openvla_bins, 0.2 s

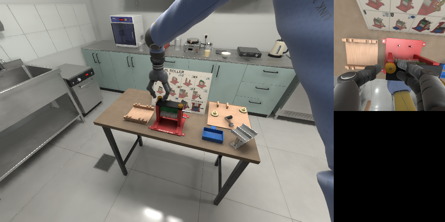R -48 -93 832, 0 77 63, 96 17 -21, 39, tips 0 -31 176, 15 30 178, -15 31 178. Base. Head 2 39. Camera 649, 0 -77 -63

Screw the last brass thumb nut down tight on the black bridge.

129 128 127 128 67 78 66 128 128 128 128 128 128 128 128 128 128 128 128 128 128
